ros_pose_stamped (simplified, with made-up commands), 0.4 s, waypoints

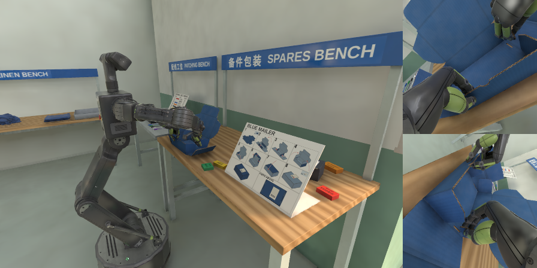R 502 -152 54, 45 4 -89, 0 100 4, 0, tips 15 41 124, 25 52 124, 7 53 124, -10 41 57, -21 40 52. L 396 27 61, 7 0 -100, -100 -2 -7, 0, tips 14 -38 124, 22 -49 125, 6 -50 123, -10 -43 56, -22 -41 51. Base. Camera -119 -1263 543, 47 83 -31, 86 -50 -3
right_pose: {position: {x: 0.5015, y: -0.1516, z: 0.0545}, orientation: {x: 0.003, y: 0.972, z: 0.020, w: 0.234}}
right_gripper: {position: 0.0000}
right_thumb: {thumb_x: 0.0148, thumb_y: 0.0406, thumb_z: 0.1244}
right_index: {index_x: 0.0254, index_y: 0.0519, index_z: 0.1242}
right_middle: {middle_x: 0.0074, middle_y: 0.0527, middle_z: 0.1243}
right_ring: {ring_x: -0.0096, ring_y: 0.0405, ring_z: 0.0572}
right_little: {little_x: -0.0213, little_y: 0.0401, little_z: 0.0521}
left_pose: {position: {x: 0.3961, y: 0.0267, z: 0.0610}, orientation: {x: -0.713, y: 0.700, z: -0.026, w: 0.025}}
left_gripper: {position: 0.0000}
left_thumb: {thumb_x: 0.0140, thumb_y: -0.0376, thumb_z: 0.1237}
left_index: {index_x: 0.0224, index_y: -0.0488, index_z: 0.1250}
left_middle: {middle_x: 0.0057, middle_y: -0.0501, middle_z: 0.1235}
left_ring: {ring_x: -0.0099, ring_y: -0.0426, ring_z: 0.0558}
left_little: {little_x: -0.0217, little_y: -0.0414, little_z: 0.0512}
base: {forward: 0.0000, left: 0.0000, turn_left: 0.000}

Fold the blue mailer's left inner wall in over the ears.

right_pose: {position: {x: 0.4879, y: -0.1528, z: 0.0327}, orientation: {x: 0.005, y: 0.970, z: 0.022, w: 0.242}}
right_gripper: {position: 0.0005}
right_thumb: {thumb_x: 0.0205, thumb_y: 0.0746, thumb_z: 0.1069}
right_index: {index_x: 0.0206, index_y: 0.0395, index_z: 0.1180}
right_middle: {middle_x: 0.0044, middle_y: 0.0366, middle_z: 0.1155}
right_ring: {ring_x: -0.0104, ring_y: 0.0423, ring_z: 0.0559}
right_little: {little_x: -0.0213, little_y: 0.0411, little_z: 0.0511}
left_pose: {position: {x: 0.3966, y: 0.0277, z: 0.0556}, orientation: {x: -0.713, y: 0.700, z: -0.023, w: 0.026}}
left_thumb: {thumb_x: 0.0187, thumb_y: -0.0692, thumb_z: 0.1079}
left_index: {index_x: 0.0178, index_y: -0.0286, index_z: 0.1140}
left_middle: {middle_x: 0.0053, middle_y: -0.0438, middle_z: 0.1203}
left_ring: {ring_x: -0.0100, ring_y: -0.0428, ring_z: 0.0554}
left_little: {little_x: -0.0211, little_y: -0.0406, little_z: 0.0519}
